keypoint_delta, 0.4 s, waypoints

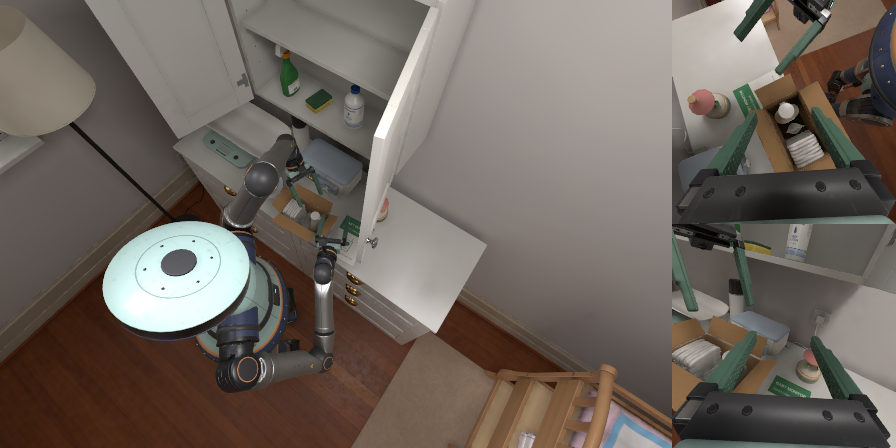R -10 1066 530, 18 15 97, 98 -11 -16, 80. L -105 1048 609, 30 86 -41, -80 -1 -60, 80. Camera 2202, -1 90 43, 100 1 0

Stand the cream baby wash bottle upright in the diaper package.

R500500500500500500500500500 L498480505499500499500501499
